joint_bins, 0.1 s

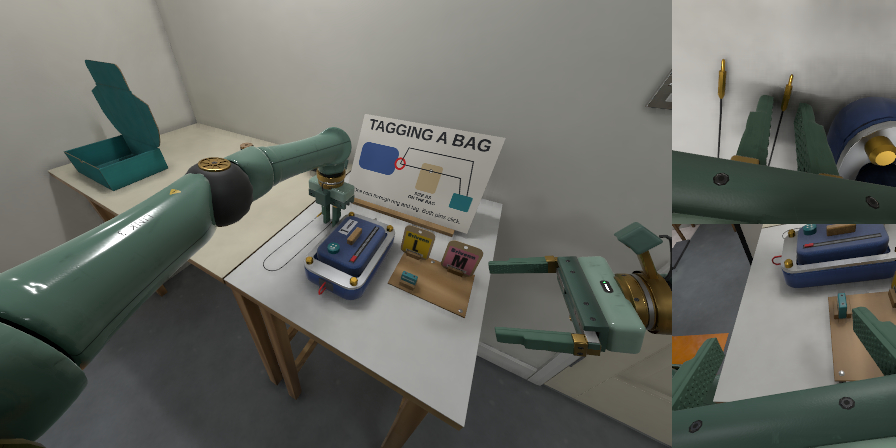R joints 85 57 -76 108 -61 57 -80, 499 -100 133, -3 91 -42, 100 4 0, 110. L joints 101 17 -98 32 125 -99 33, 701 261 12, 0 1 -100, -21 -98 -1, 20. Torso joints 204. Base. Head 23 39. Camera 206 34 447, 71 31 -63, 40 -92 0

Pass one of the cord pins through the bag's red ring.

128 128 128 128 128 128 128 255 128 127 128 126 128 128 128 47 128 128 128 128 128 128
